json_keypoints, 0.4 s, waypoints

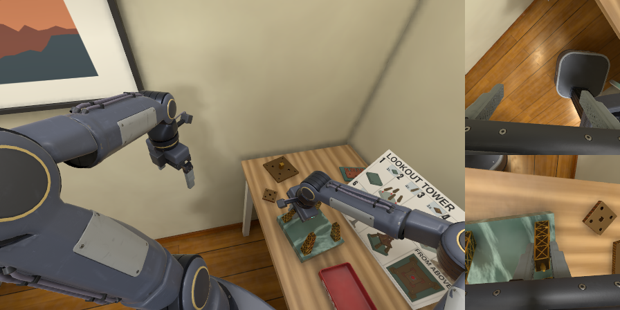R 496 94 94, 12 14 -98, 54 82 18, 20. L 263 410 328, 0 0 -100, 0 -100 0, 110. Base. Camera 39 48 800, 58 41 -71, 58 -82 0
{"right": {"points": [482.6, 76.9, 211.9, 485.6, 77.5, 90.3, 507.3, 110.2, 97.6]}, "left": {"points": [262.9, 410.0, 448.3, 262.7, 344.9, 328.4, 262.7, 474.9, 328.3]}, "base": [0.0, 0.0, 0.000]}

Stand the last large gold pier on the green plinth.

{"right": {"points": [482.4, 77.1, 209.8, 481.5, 71.3, 86.8, 511.3, 116.3, 96.7]}, "left": {"points": [262.8, 409.9, 448.5, 262.7, 344.8, 328.5, 262.7, 474.8, 328.5]}}
